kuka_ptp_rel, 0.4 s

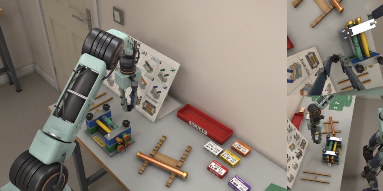R joints -6 46 24 83 -21 56 -42, 565 205 122, -1 0 -100, -97 22 1, 30. Torso joints 426. Base. Camera -140 -493 974, 59 51 -63, 66 -75 0

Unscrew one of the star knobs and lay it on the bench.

PTP_REL {A1 -6.76, A2 5.35, A3 -10.63, A4 0.24, A5 7.18, A6 -8.20, A7 34.81}
GRIP(0.0)
